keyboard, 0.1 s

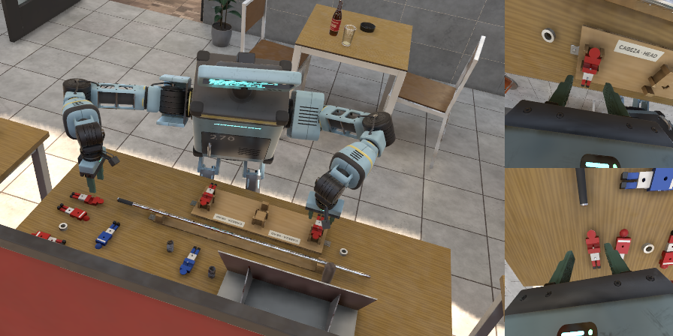R -392 1183 1244, 2 100 2, -15 3 -99, 56. L 364 1160 1142, 11 94 33, -96 1 29, 56. Base. Camera 1274, 8 65 76, 99 -12 0

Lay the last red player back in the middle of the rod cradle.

R> a7 f6 e2
